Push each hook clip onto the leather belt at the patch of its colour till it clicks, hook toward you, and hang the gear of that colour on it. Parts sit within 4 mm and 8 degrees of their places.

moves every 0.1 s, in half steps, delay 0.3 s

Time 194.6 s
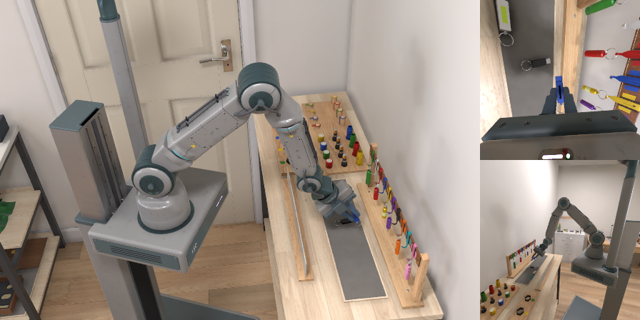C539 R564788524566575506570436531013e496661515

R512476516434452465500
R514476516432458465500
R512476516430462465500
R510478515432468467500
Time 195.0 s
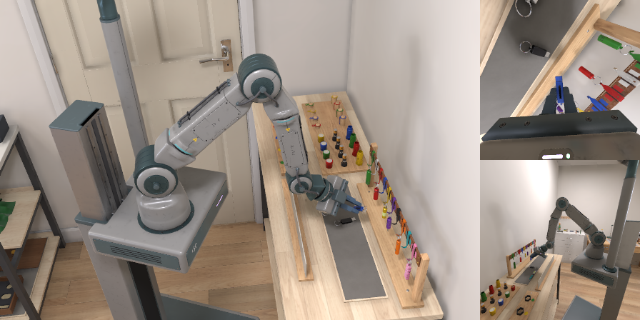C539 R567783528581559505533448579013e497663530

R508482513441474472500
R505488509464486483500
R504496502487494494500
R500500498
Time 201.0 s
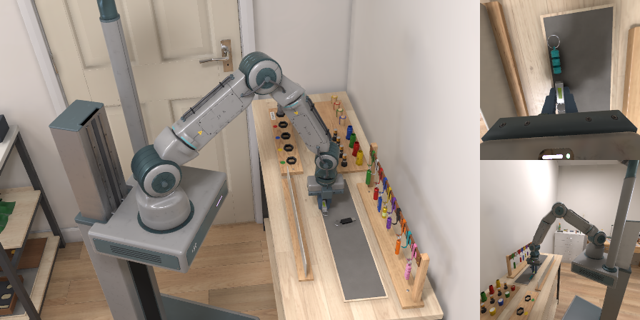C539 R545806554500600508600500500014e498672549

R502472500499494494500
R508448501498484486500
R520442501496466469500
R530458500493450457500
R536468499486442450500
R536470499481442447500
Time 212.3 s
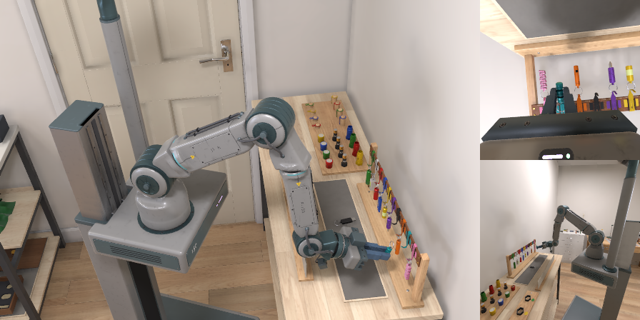C539 R577781477593536503497500600013e502675491

R520506501
R506508501
R500512500
R500516500
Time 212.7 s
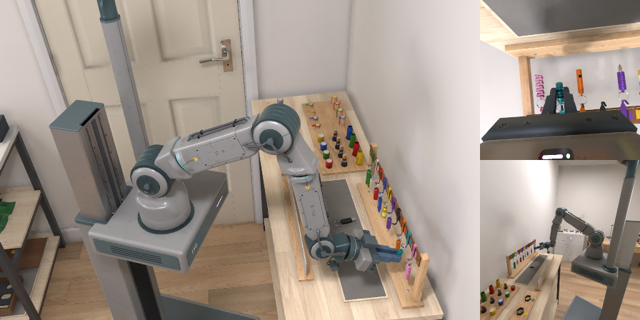C539 R584783477593536503497500600013e504678492

R500512500
hold
hold
R498504500500500502513
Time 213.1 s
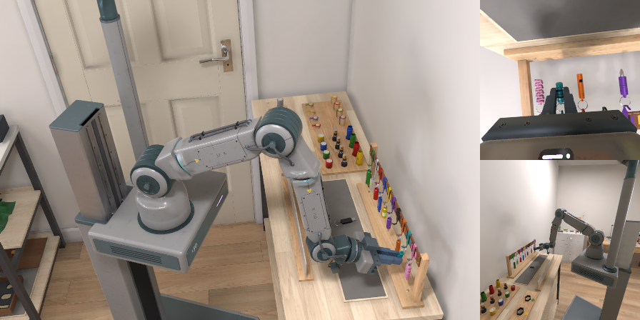C539 R584786477593536503497500600013e505681491

hold
hold
hold
R488490498
R464476497
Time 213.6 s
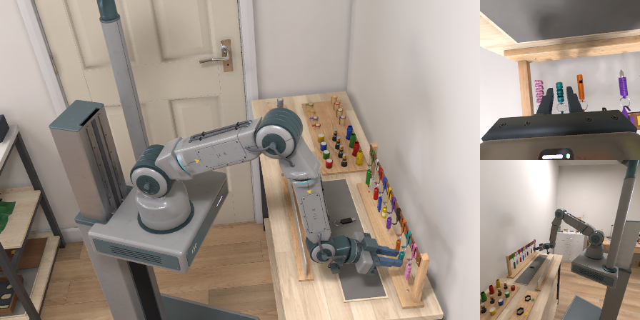C539 R584786477593536503497500600026e506681491

R451468508511506505500
R457472525534514514500
R470488543558526522500
R479504552571534529500
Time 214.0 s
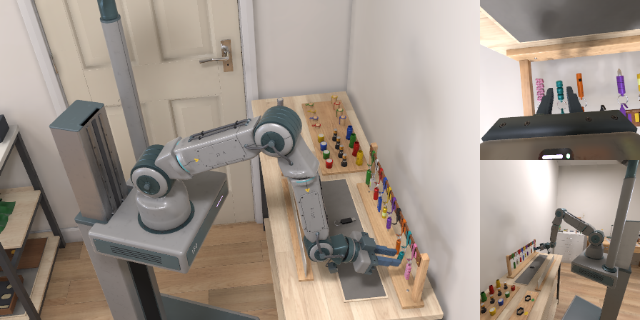C539 R579783477593537503497500600026e502675491

R484516558575540532500
R486518559573546531500
R486520559570550533503
R486518559568552533500
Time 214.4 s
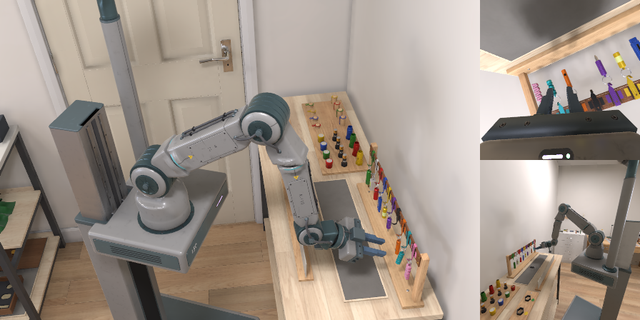C539 R573782486586550503520460590026e496667489

R484518558566556533500
R484518558562560532500
R486518559558562532500
R484518560556566531500
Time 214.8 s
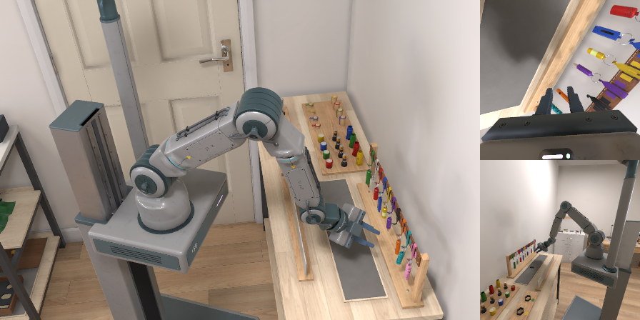C539 R570786498574567503558433546029e494664489

R484516560552568531500
R484516558548572532500
R482518558544574532500
R482518558540576533500
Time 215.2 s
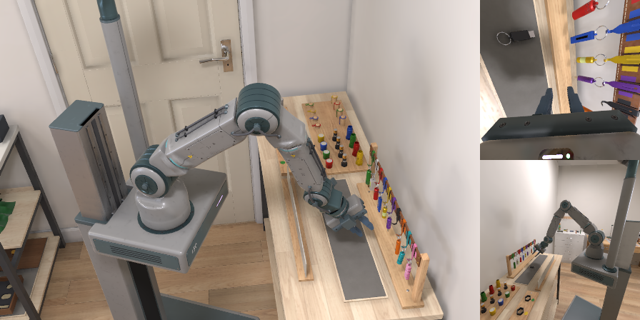C539 R567790511559581503580442485029e495663496

R483518556536576531500
R487512557531572528500e497510663
R485514551525570527500e493524652
R484512546519568529500e488534640
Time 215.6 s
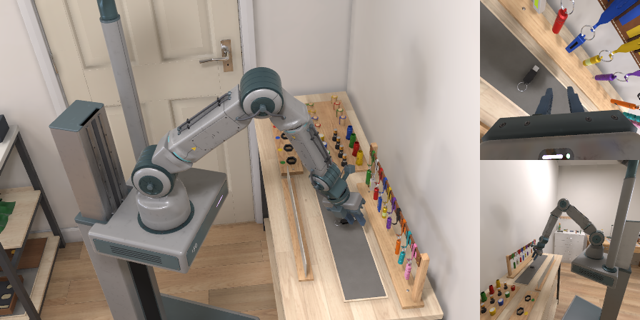C539 R564793523540591504567473430029e497662520

R484510542515562524500e487538613
R491506525508540515500e492524565
hold
R500500498
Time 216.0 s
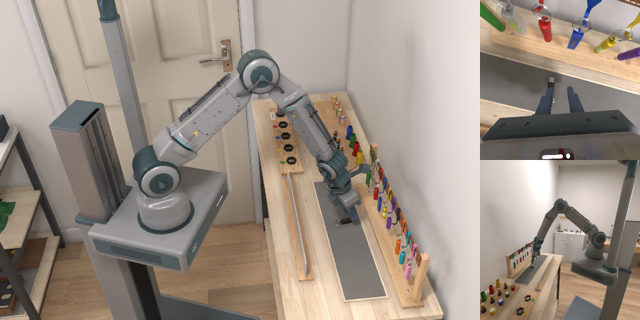C539 R561796533524597504527497404029e495668548

hold
hold
hold
hold
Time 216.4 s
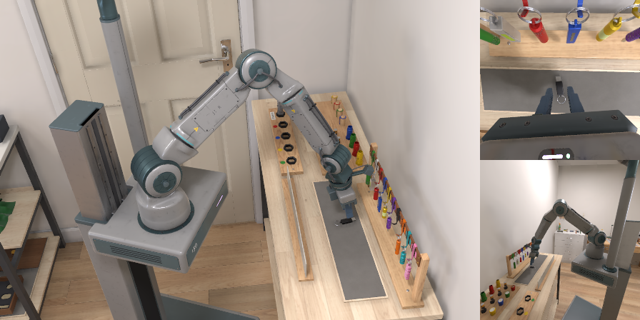C539 R560796535521598503515500401029e495669551

hold
R500504500
R502522498500498500500
R504542499500496500500
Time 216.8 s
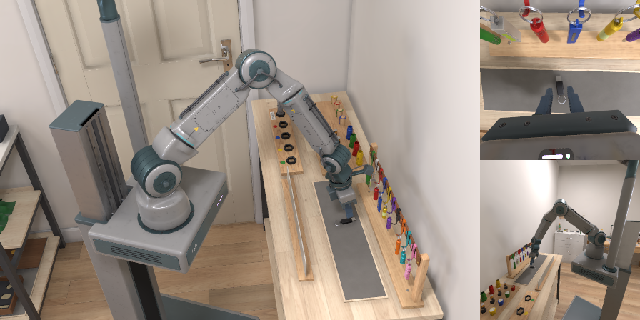C539 R560796536521598503516500401029e495669551

R506548499500496500500
R504540501
R502522500
hold
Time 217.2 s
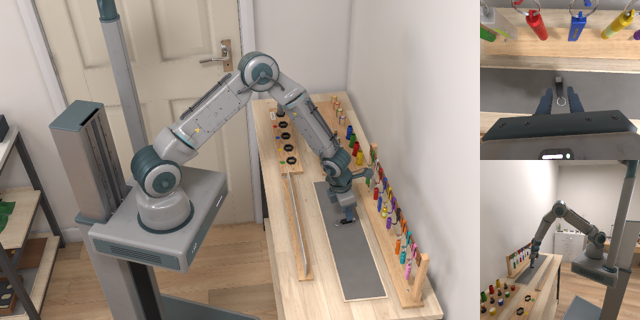C539 R561800535521598503517500401029e497672550

hold
R500500500500500500471
hold
hold
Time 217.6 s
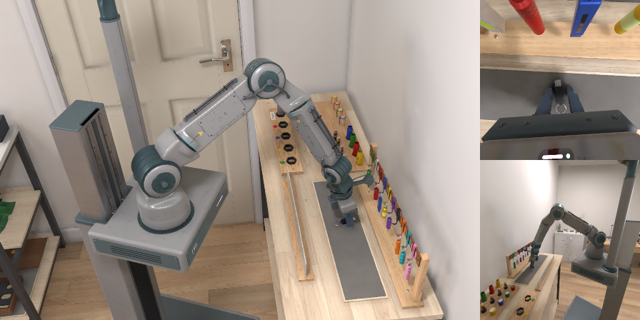C539 R561806535521598504518500402029e500676548

hold
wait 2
R501472496498494498500
R503448492497482494500
R505446480490458485500
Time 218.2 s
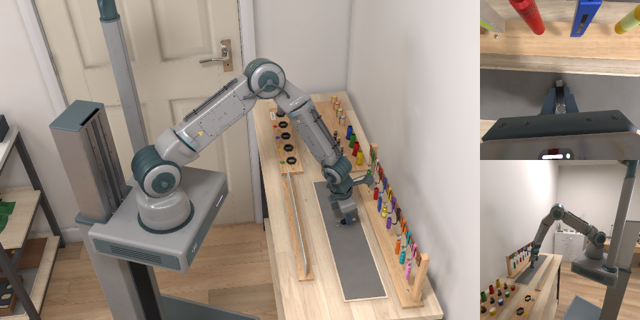C539 R561806535521598504518500402016e500676549

R508466469481436475500
R511478463476424471500
R511478461472422470500
R513476463468424470500
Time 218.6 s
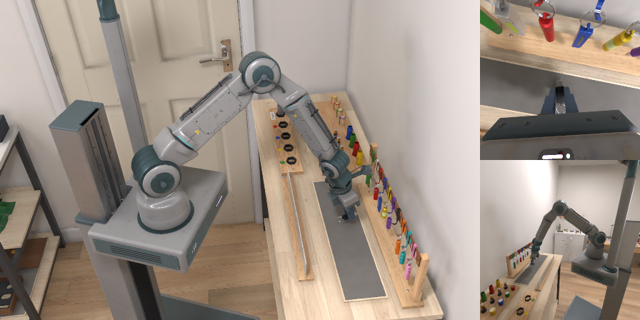C539 R562797532529596503543490411016e497667539

R513478465464426467500e496494387
R512480467462428469500e495500417
R510480467457428470500
R511480465453432470500
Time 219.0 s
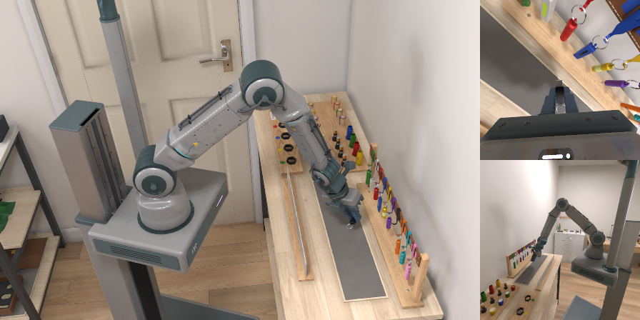C539 R565793524547588502577460451016e498663512

R509482465449434469500
R509482465448438469500
R509480465443440471500
R509480465441444470500
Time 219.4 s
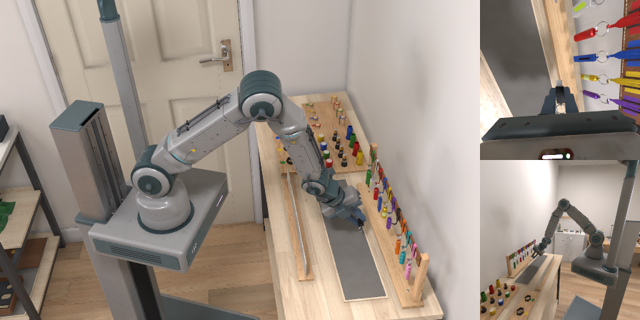C539 R567789517564577503577436508016e496662503

R511480465439448470500
R509480465435450470500
R509478463433452469500
R509478465431456469500
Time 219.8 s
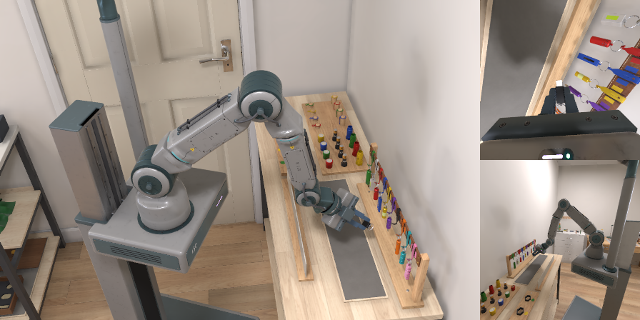C539 R569785510577563503548438563016e497663505

R507480465429462469500e521524539
R506482469433466471500e521528539
R506484472441474476500
R504488482464484485500
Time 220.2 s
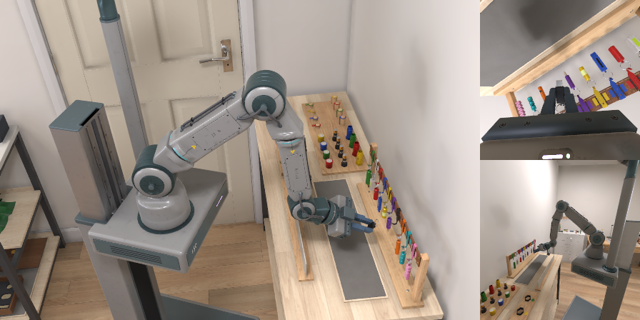C539 R570780502588547503511473595016e500666511

hold
R500498498498500498500
hold
hold
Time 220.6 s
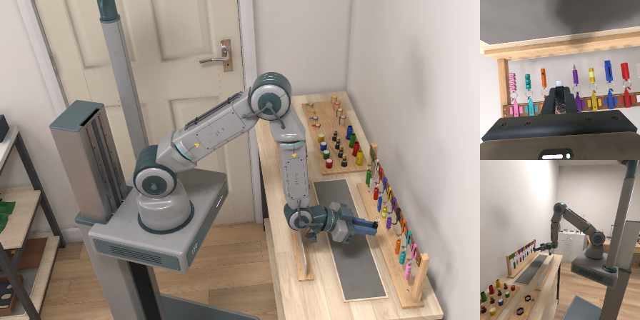C539 R571778499593538503496500600016e503670515

R518512500
R536524503
R544528502
R542522503502500502500
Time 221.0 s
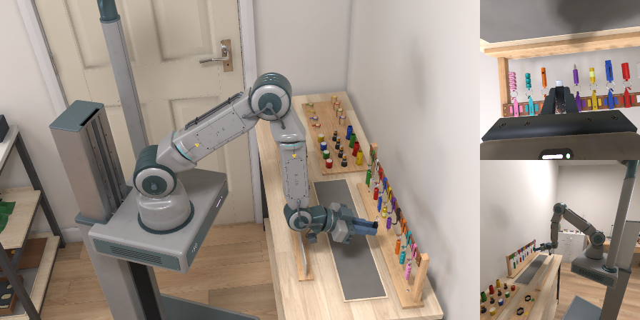C539 R572778499593537503497500600016e503671515

R536512503
R530508502
R518506500
R508508499
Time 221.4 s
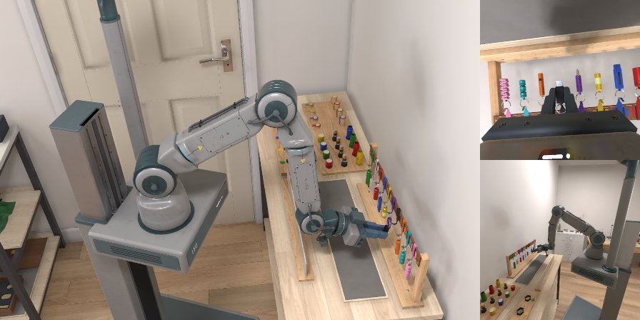C539 R581783499593538503497499600016e507676515

R500512500
R500516500
R500512500
hold
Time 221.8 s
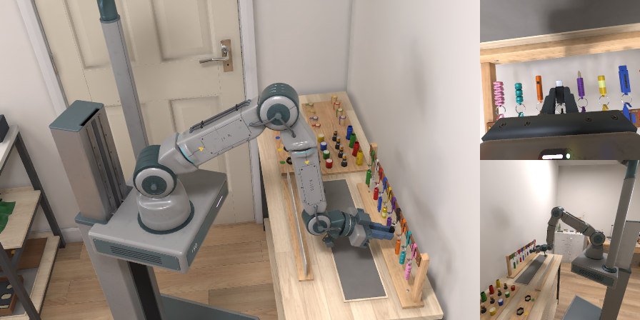C539 R583784499592538503497499600016e507678515

hold
R498502498500500502513
hold
hold
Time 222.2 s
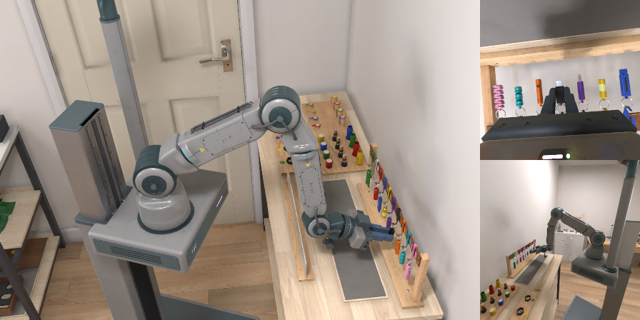C539 R584786499593537503497499600016e508680515

hold
R488494500
R468484500
R450468498500500500508
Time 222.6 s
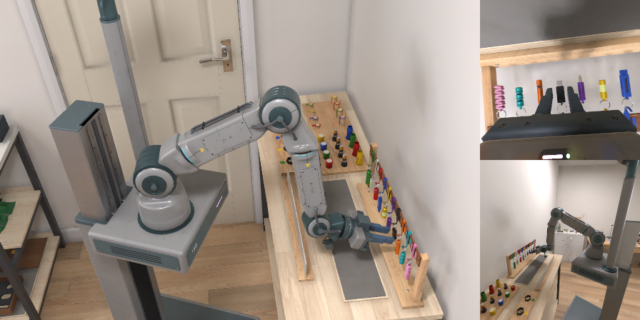C539 R583786499592538503497499600029e508679515

R442456497500500502500
R434452498499500506529
R420458498498500512500e455432506
R418466498498500514500e455440506
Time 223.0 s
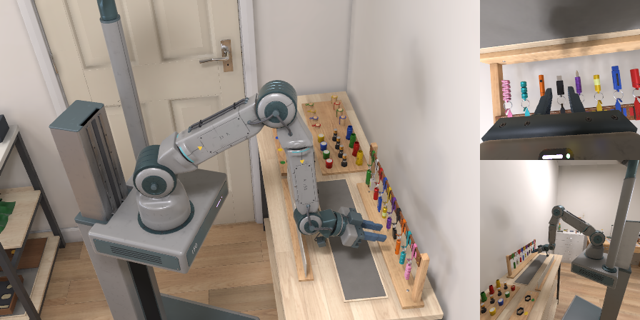C539 R575781499592539503497499600037e504672514

R430476497500500512500
R456486498
R480494497
hold
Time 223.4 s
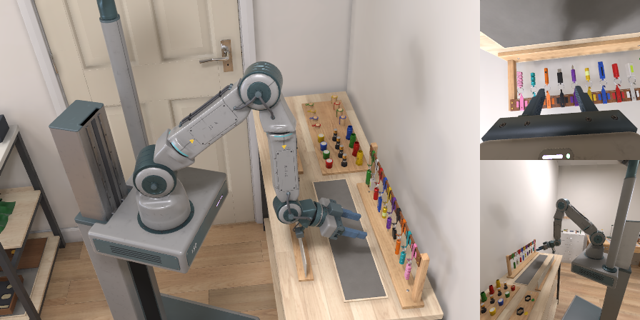C539 R560773498589545503497500600060e497662515

hold
hold
hold
hold
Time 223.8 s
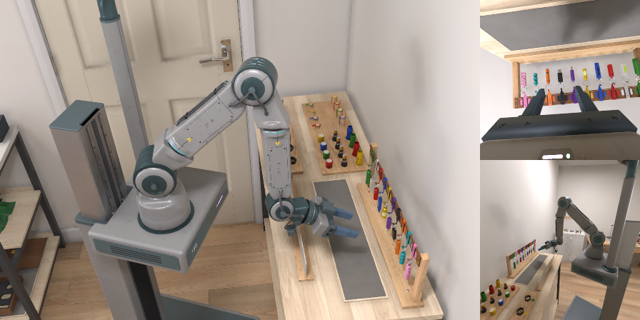C539 R556772498588547503497499600060e494658515

hold
hold
hold
hold
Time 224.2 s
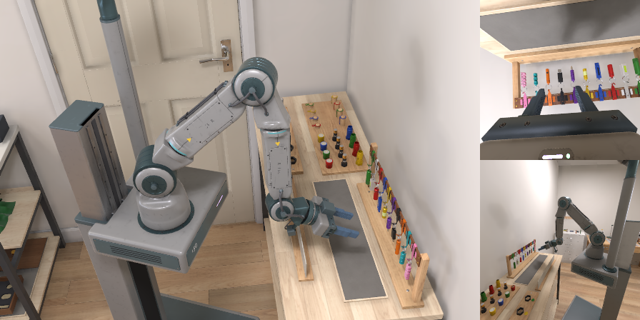C539 R556772498588547503497499600060e494658514

hold
hold
hold
hold
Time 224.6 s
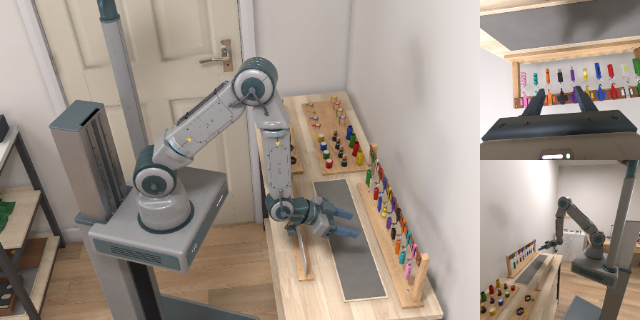C539 R556772498588547503497499600060e494658514

hold
hold
hold
hold
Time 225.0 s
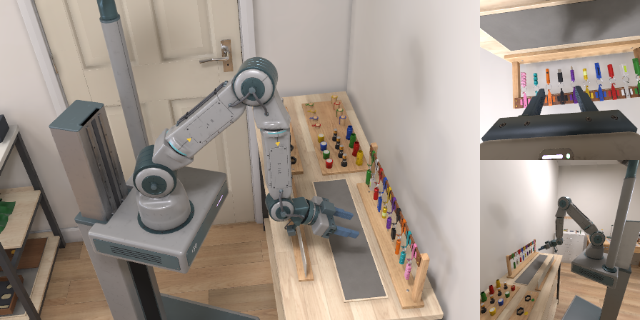C539 R556772498588547503497499600060e494658514

hold
hold
hold
hold
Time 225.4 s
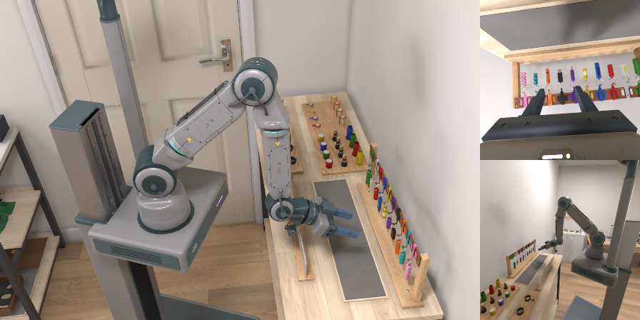C539 R556772498588547503497499600060e494658514

done
